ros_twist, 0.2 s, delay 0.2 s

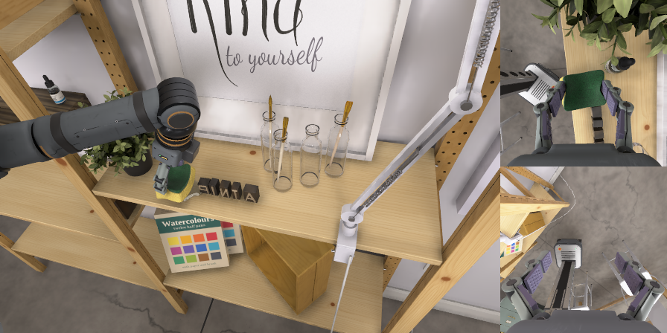R 641 -215 239, 0 0 -100, 0 -100 0, 106. L 319 424 73, -23 29 -93, 76 65 1, 67. Camera 298 -91 612, 25 61 -75, 87 -48 -10

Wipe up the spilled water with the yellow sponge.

right_twist: {linear: {x: 0.000, y: 0.000, z: 0.000}, angular: {x: 0.00, y: 0.00, z: 0.00}}
right_gripper: {position: 0.106}
left_twist: {linear: {x: -0.009, y: -0.007, z: -0.069}, angular: {x: 0.00, y: 0.00, z: -0.02}}
left_gripper: {position: 0.066}
